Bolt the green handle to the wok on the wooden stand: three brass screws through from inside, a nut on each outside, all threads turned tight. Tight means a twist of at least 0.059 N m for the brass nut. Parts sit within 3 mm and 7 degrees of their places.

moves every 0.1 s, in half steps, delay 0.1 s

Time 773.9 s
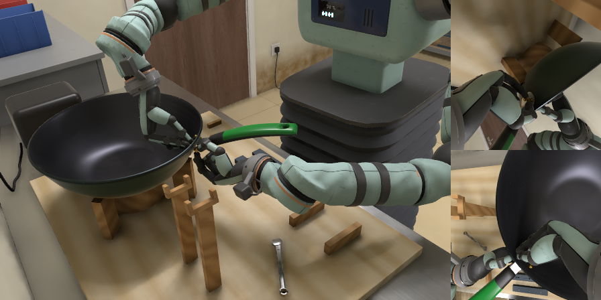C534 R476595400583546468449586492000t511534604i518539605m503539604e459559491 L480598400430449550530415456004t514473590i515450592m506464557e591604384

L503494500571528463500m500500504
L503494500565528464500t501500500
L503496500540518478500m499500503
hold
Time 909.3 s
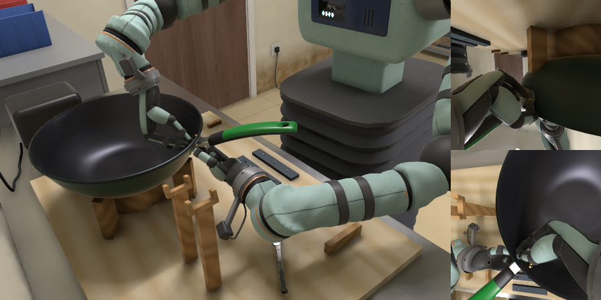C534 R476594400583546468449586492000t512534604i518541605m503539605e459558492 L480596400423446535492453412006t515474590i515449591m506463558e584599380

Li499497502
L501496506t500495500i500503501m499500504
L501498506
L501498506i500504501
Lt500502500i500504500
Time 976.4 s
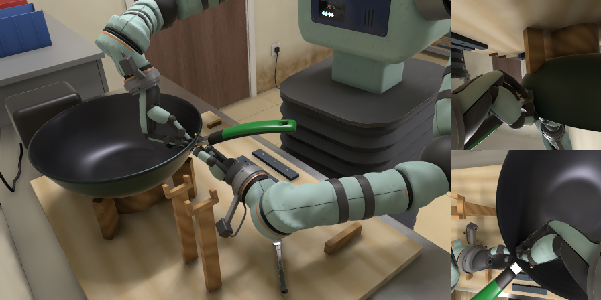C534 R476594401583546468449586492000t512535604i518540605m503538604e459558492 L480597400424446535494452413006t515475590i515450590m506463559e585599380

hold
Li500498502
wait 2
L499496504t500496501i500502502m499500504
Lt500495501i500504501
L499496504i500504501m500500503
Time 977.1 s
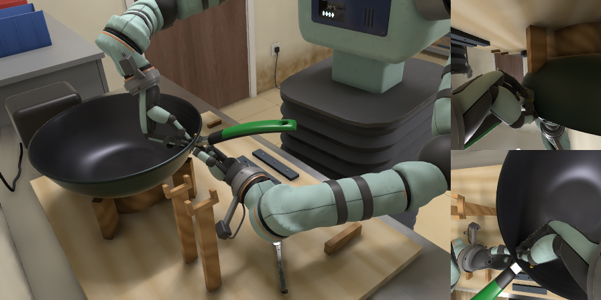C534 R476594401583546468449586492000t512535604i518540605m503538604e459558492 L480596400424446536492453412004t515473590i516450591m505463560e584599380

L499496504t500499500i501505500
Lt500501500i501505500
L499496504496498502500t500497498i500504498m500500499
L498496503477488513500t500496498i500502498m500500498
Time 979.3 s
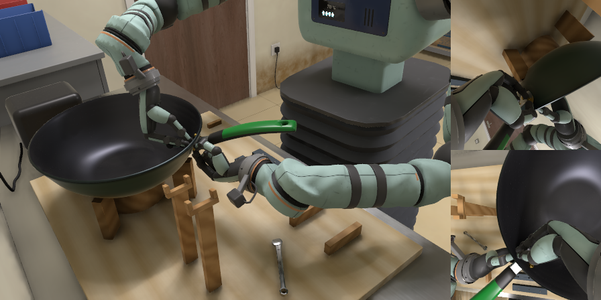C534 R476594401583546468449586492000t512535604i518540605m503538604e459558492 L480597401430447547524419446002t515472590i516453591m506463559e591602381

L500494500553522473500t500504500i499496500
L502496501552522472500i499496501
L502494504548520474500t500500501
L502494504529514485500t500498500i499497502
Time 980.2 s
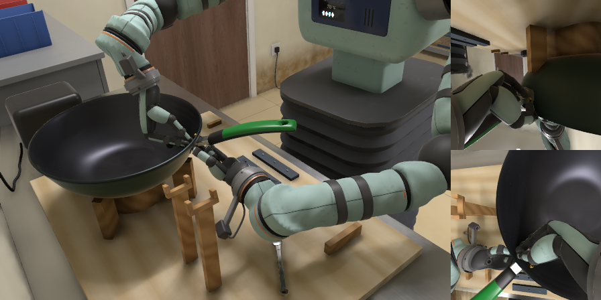C534 R476594401583546468449586492000t512535604i518540605m503538604e459558492 L480596400424446536492453412005t515474590i515450591m506463559e584599380

Li500504501
L499496504t500496500i500504501
L499496504t500502500i501504500
Li501505500
L499496504496498502500t500499499i500501499
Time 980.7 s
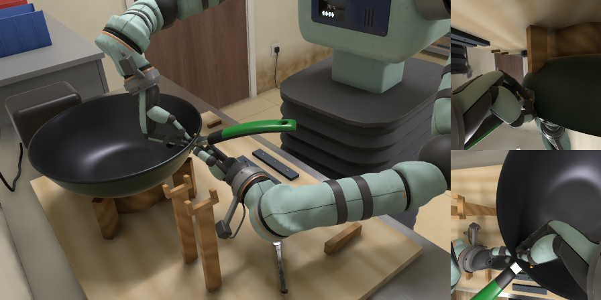C534 R476594401583546468449586492000t512535604i518540605m503538604e459558492 L480597401424446536492453412001t515472591i516455592m506463562e584599380

L499496502477488513500t500495498i500502498m500500499
L499496502456480524500m500500498
L499496502447478530500i500503499
L499498502444478530500
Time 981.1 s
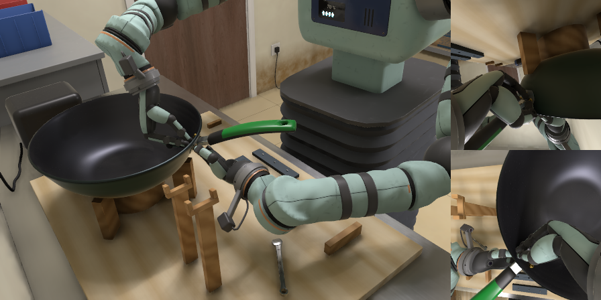C534 R476594401583546468449586492000t512535604i518540605m503538604e459558492 L480597401427445540506436424000t515471590i516454591m506463561e586600380

L499498502443478529500i501504499m500500499
L499496502447480527500e515510507
L499496502467488517500
L499496502488494506500
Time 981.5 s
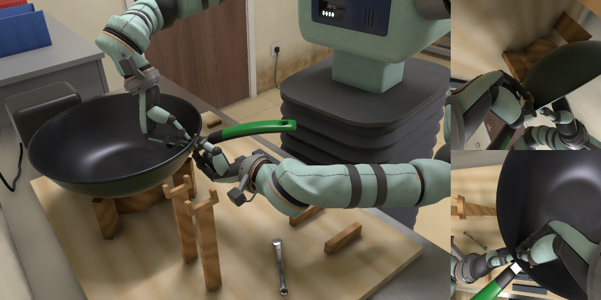C534 R476594401583546468449586492000t512535604i518540605m503538604e459558492 L480597401431448550530416455000t515471590i516455591m506463560e591602380

hold
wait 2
L500494500t500497500i500502499
Lt500499500i500501500
Lt500501500i500499500
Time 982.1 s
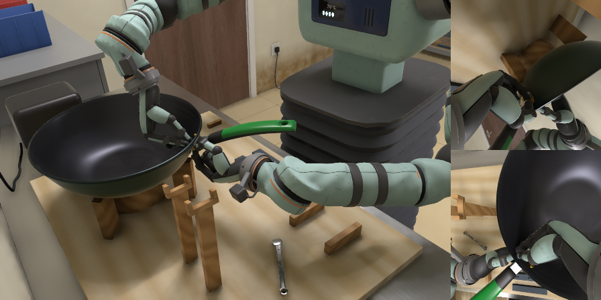C534 R476594401583546468449586492000t512535604i518540605m503538604e459558492 L480597401430449550531415457000t515471590i516455591m506463560e592602381

L500494503501502498500t500502500i500499500
L500494503520508490500t500503500i500498500
L502494501543516480500t500504500i500497500
L502494501552520475500t500503500i500496500
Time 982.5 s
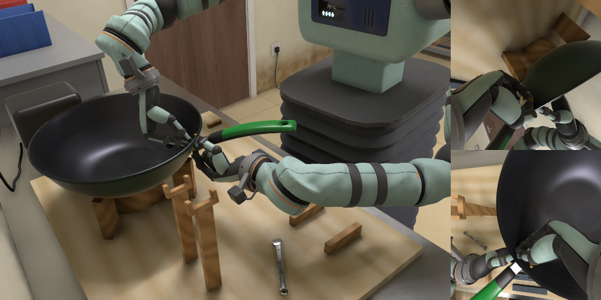C534 R476594401583546468449586492000t512535604i518540605m503538604e459558492 L480597401430448549527417451001t514472590i516454591m506463560e591601380

L502496501553520473500t500501500i500496501
L502496501552522472500t500499500
L500494503548522474500i499497501
L500494503529514485500
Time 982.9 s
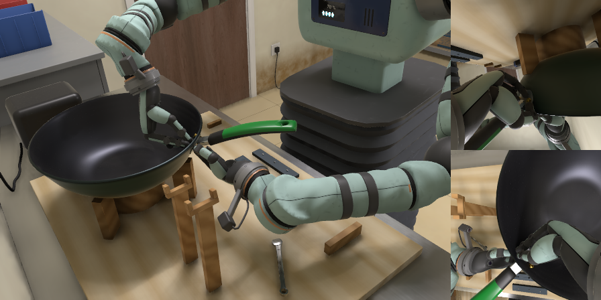C534 R476594401583546468449586492000t512535604i518540605m503538604e459558492 L479597400425446537498445416004t514474590i516451590m506463560e584599380

L500494503511504496500i499497502
hold
hold
L501496506t500495501i499503502m500500503
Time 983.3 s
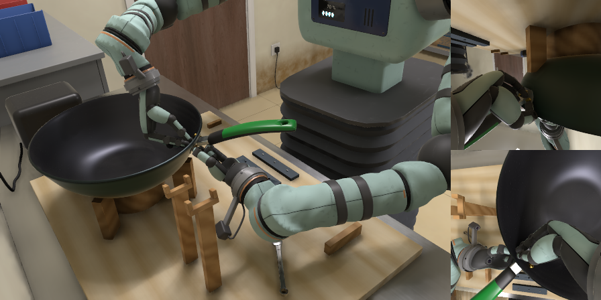C534 R476594401583546468449586492000t512535604i518540605m503538604e459558492 L480596400424446535492453412004t514473590i516450591m506463560e584598380

hold
L501496506i500504501
Lt500501500i500505500
Lt501498498i501503498
L499494504496498502500t501496498i501503498m500500499
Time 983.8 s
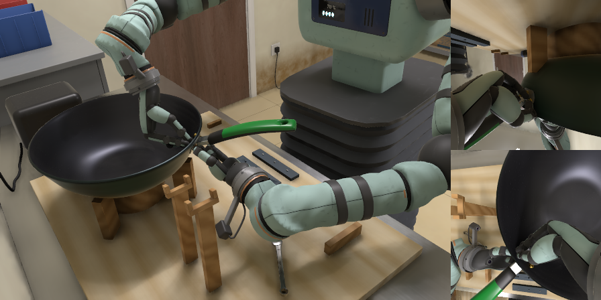C534 R476594401583546468449586492000t512535604i518540605m503538604e459558492 L480597400424446535492453412000t514471591i515454592m506463562e584599380

L499494504477490513500t501494498i501503498m500500498
L498496503456480524500
L498498503447478530500m500500498
L499498502444478530500
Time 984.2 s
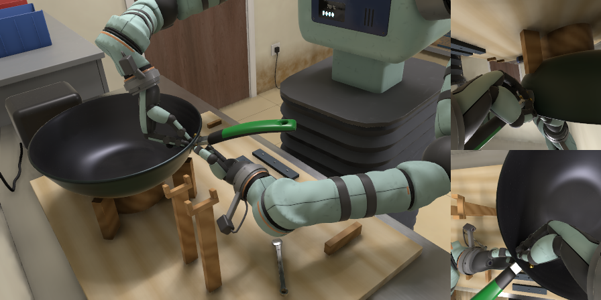C534 R476594401583546468449586492000t512535604i518540605m503538604e459558492 L480597401426445539503440420000t515471590i516454591m506463561e586599380

L499496502443478529500
L498496503445480526500e516512505
L498496503465488516500
hold
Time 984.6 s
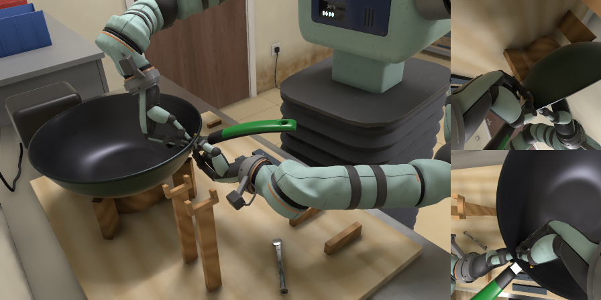C534 R476594401583546468449586492000t512535604i518540605m503538604e459558492 L480597401430449550528416453000t515470590i516454592m506463560e591601380

L498494503498498503500
Li500505498m500500499
L500496503t500494498i501506497
Lt500496498i501504498
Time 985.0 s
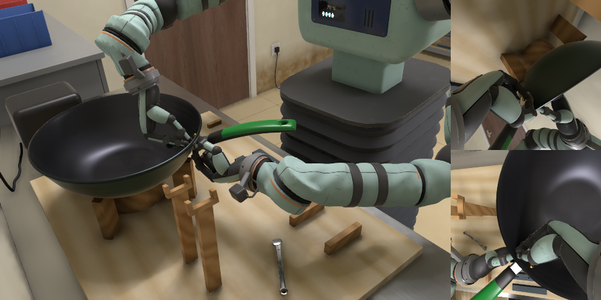C534 R476594401583546468449586492000t512535604i518540605m503538604e459558492 L480597401430449551531415458000t515470590i516454592m506463559e591602381

L500494503t500499500i501501500
Lt500501500i500499500m500500501
Lt500502500i500498500
L500494503504502498500t500503500i500497500
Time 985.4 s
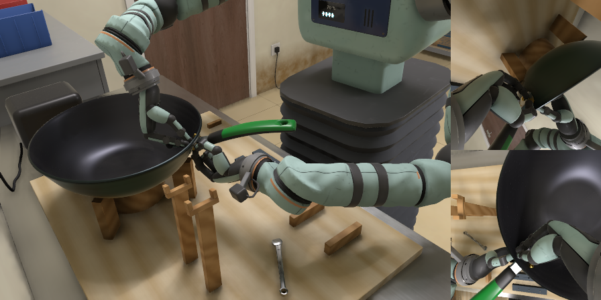C534 R476594401583546468449586492000t512535604i518540605m503538604e459558492 L480597401431449551531415457000t516470590i516454592m506463559e592602381

L502494501527510488500t500503500i499497500
L502494501547516478500t500504500i499496501
L502496501552520475500i499496501
L502496501552522472500
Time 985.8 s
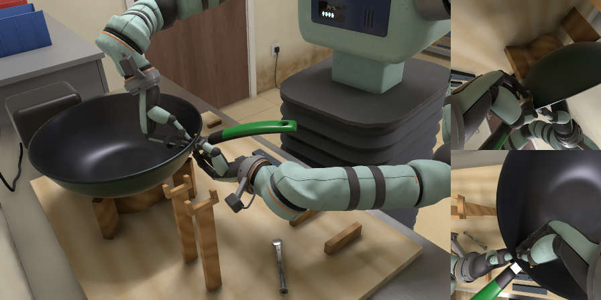C534 R476594401583546468449586492000t512535604i518540605m503538604e459558492 L480596401429446545520423440004t515473590i516451591m506463560e589601380

L500494503552522472500t500499500
L502494504547520475500i500497501
L502494504525512487500t500498500
hold
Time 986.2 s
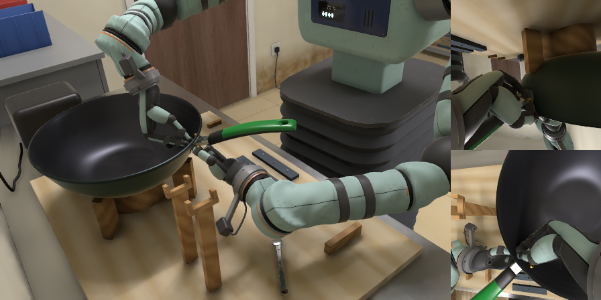C534 R476594401583546468449586492000t512535604i518540605m503538604e459558492 L480596400424446536495450413005t515474590i516450590m506463560e585599380

Li499497502
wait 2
L499496504t499496501i499503502m499500503
L498496506500500500500i500504501
Lt499496501i500504501
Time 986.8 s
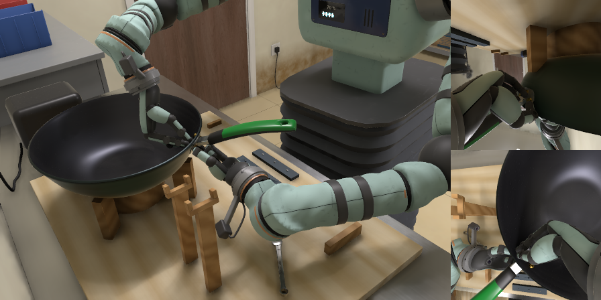C534 R476594401583546468449586492000t512535604i518540605m503538604e459558492 L480596400424446536492453412004t515473590i515450591m506463560e584599380

Lt500501500i501505500
hold
L498496503496498502500t500500499i500501499
L498496503481492511500t500495498i500502498m500500499
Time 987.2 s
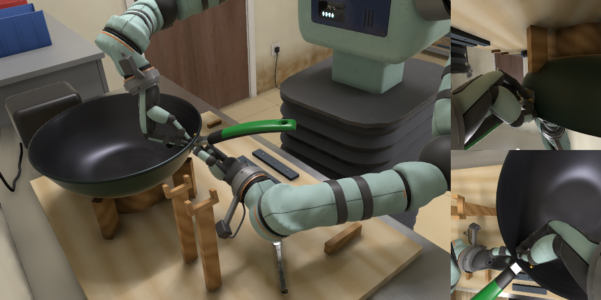C534 R476594401583546468449586492000t512535604i518540605m503538604e459558492 L480597401424446536492453412000t515472591i516455592m505464562e584599380

L499496502468486518500m500500498
L499496502463482522500i500503499
L499496502459482524500m500500498
L499496502457484523500
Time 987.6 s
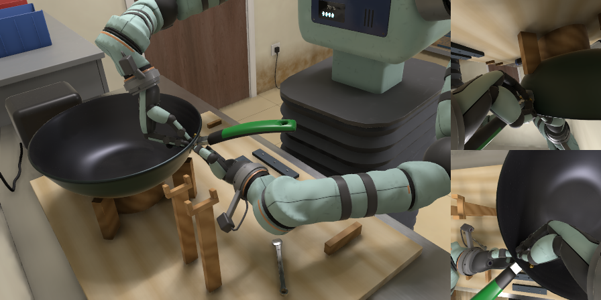C534 R476594401583546468449586492000t512535604i518540605m503538604e459558492 L480597401426445539505437422000t515471590i516454591m505463561e586600380

L499496502461484521500
L499496502476490512500
L500496503491496506500
hold
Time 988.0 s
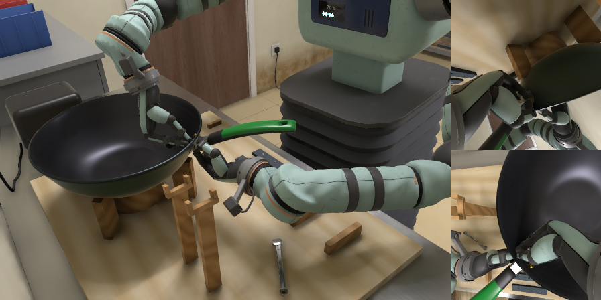C534 R476594401583546468449586492000t512535604i518540605m503538604e459558492 L480597401429447546521422442000t514470590i516454591m505463560e590601380

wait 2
L499494502t500498500i500502499
Lt500499500i500501500
Lt500501500i500499500
L500494503501500498500t500502500i500498500
L500494503514506491500t500503500i500497500
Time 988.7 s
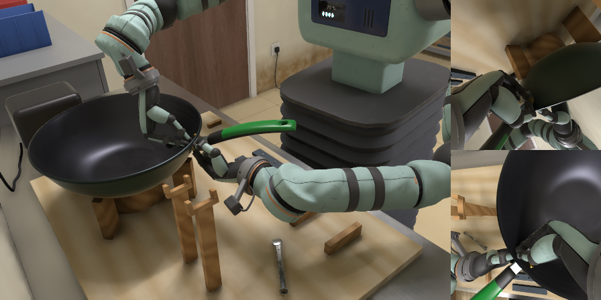C534 R476594401583546468449586492000t512535604i518540605m503538604e459558492 L480597401429446546522422442000t514470590i516454591m505463560e590601380

L502496501529512485500t500504500i499497500
L502496501537516481500i499496501
L500494503540516480500t500501500
L500494503539516479500t500499500
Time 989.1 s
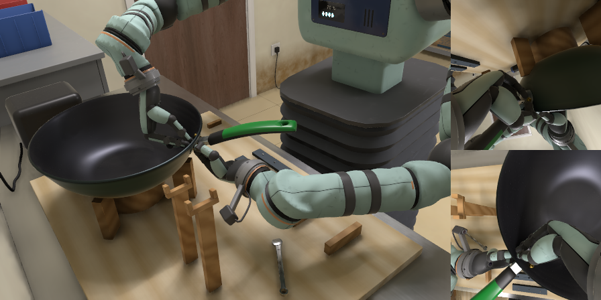C534 R476594401583546468449586492000t512535604i518540605m503538604e459558492 L479596401427445541509433426004t514474590i515452590m505463560e587600379

L500494503535516481500i499496502
L500494503521510489500
Li499496502
hold
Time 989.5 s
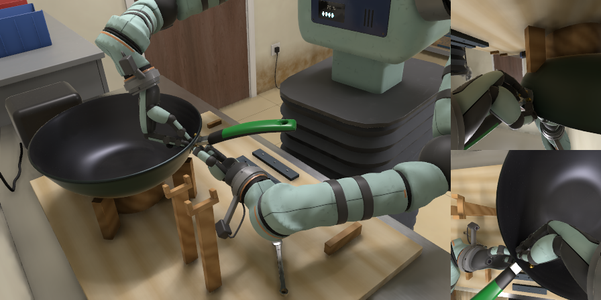C534 R476594401583546468449586492000t512535604i518540605m503538604e459558492 L479596400424446536493452412004t514473590i515450590m505463560e584599379

hold
L499496504t501495501i500502502m500500503
L501496506i500503502
Li500503501
L499496504t500501500i500504500
